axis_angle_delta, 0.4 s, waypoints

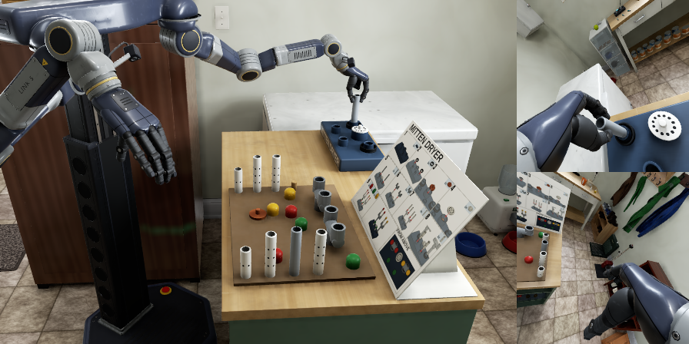R 464 -361 370, 0 0 -100, 100 0 0, 96, tips 15 -12 123, 21 106 124, 4 106 125, -13 107 122, -28 104 102. L 476 731 166, 3 1 -100, -63 -77 -3, 17, tips 15 -30 124, 24 -61 126, 7 -62 125, -10 -43 56, -22 -42 51. Base. Camera 1016 -884 756, -45 75 -48, 86 52 1

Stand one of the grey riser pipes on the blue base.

right position: 0.0 0.0 0.0; rotation: 1.00 0.01 0.03 0.1
left position: 0.0 0.0 0.1; gripper: 2.2; thumb: 0.0 0.3 0.1; index: 0.0 -0.3 0.0; middle: 0.0 -0.3 0.0; ring: 0.0 0.0 0.0; little: 0.0 0.0 0.0
base: 0.0 0.0 0.0
